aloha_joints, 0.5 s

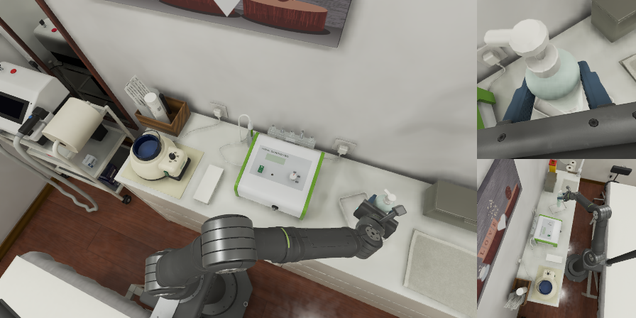R joints 61 39 80 72 35 87, 474 -566 226, 78 -29 -56, -35 -94 0, 55. Camera 77 -306 1114, 39 24 -89, 38 -92 -9
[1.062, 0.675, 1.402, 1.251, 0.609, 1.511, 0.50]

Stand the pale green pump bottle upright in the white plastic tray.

[1.062, 0.691, 1.411, 1.284, 0.602, 1.471, 0.43]
